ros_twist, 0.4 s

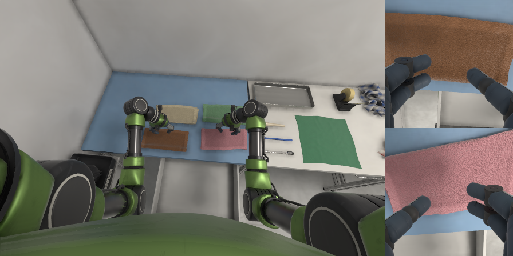R 494 -134 905, 5 0 -100, 1 -100 0, 41, tips 0 -30 145, 12 28 147, -12 28 146. L 457 197 912, 5 0 -100, 0 -100 0, 40, tips 0 29 145, 12 -28 147, -12 -28 146. Base. Head 6 63. Camera 95 7 1692, 45 5 -89, 10 -99 0

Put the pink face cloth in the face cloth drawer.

right_twist: {linear: {x: -0.014, y: -0.008, z: -0.107}, angular: {x: -0.01, y: 0.07, z: -0.01}}
right_gripper: {position: 0.048}
right_thumb: {thumb_x: 0.000, thumb_y: 0.000, thumb_z: 0.000}
right_index: {index_x: 0.000, index_y: 0.000, index_z: 0.000}
right_middle: {middle_x: 0.000, middle_y: 0.000, middle_z: 0.000}
left_twist: {linear: {x: 0.001, y: 0.000, z: -0.001}, angular: {x: 0.00, y: 0.00, z: 0.00}}
left_gripper: {position: 0.040}
left_thumb: {thumb_x: 0.000, thumb_y: 0.000, thumb_z: 0.000}
left_index: {index_x: 0.000, index_y: 0.000, index_z: 0.000}
left_middle: {middle_x: 0.000, middle_y: 0.000, middle_z: 0.000}
cmd_vel: {linear: {x: 0.000, y: 0.000}, angular: {z: 0.000}}
head: {pan: 0.00, tilt: 0.00}
